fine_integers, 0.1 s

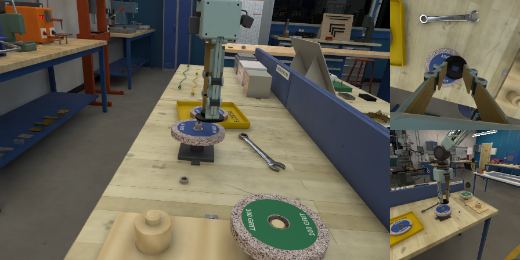R 520 -668 151, -1 -1 -100, -99 -16 1, 45. Base. Camera -151 -644 358, 92 2 -38, 4 -100 6
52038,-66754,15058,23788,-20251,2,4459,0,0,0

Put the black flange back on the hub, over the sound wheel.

54327,-64572,14558,23970,-20337,12,2497,-9,4,-2
